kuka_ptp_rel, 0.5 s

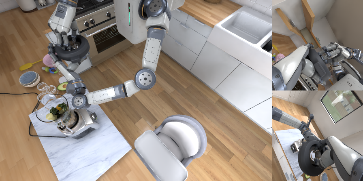R joints 114 24 -87 119 -104 79 -113, 390 37 1447, 10 -7 -99, 86 50 6, 28, tips 7 23 124, 24 64 124, 6 68 125, -10 43 56, -22 42 51. L joints 52 35 -63 67 -8 83 171, 394 43 1432, -79 -53 30, -59 79 -17, 96, tips 9 12 121, 21 -130 107, 0 -119 116, -19 -106 118, -31 -125 83. Torso joints 923. Camera 478 535 1825, -34 -38 -86, -77 64 1

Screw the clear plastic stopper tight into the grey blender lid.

R: PTP_REL {A1 2.28, A2 -6.57, A3 -1.48, A4 -4.83, A5 2.49, A6 8.76, A7 12.29}
R: GRIP(12.1)
L: PTP_REL {A1 0.00, A2 -0.03, A3 -0.01, A4 0.05, A5 -0.02, A6 -0.09, A7 0.00}
